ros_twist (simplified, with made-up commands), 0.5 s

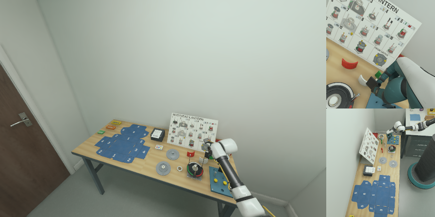R 533 -451 965, 8 15 -99, 87 -50 0, 0, tips 15 36 124, 16 55 126, 7 44 65, -10 41 58, -21 40 53. Base. Head -12 27. Camera 80 -25 1592, 87 -18 -45, -21 -98 0

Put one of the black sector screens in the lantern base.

twist: {linear: {x: -0.050, y: 0.161, z: 0.075}, angular: {x: 0.00, y: -0.01, z: -1.47}}
gripper: {position: 0.000}
thumb: {thumb_x: 0.000, thumb_y: 0.000, thumb_z: 0.000}
index: {index_x: 0.000, index_y: 0.000, index_z: 0.000}
middle: {middle_x: 0.000, middle_y: 0.002, middle_z: -0.003}
ring: {ring_x: -0.002, ring_y: 0.002, ring_z: -0.003}
little: {little_x: 0.000, little_y: 0.000, little_z: 0.000}
cmd_vel: {linear: {x: 0.000, y: 0.000}, angular: {z: 0.000}}
head: {pan: 0.00, tilt: 0.00}
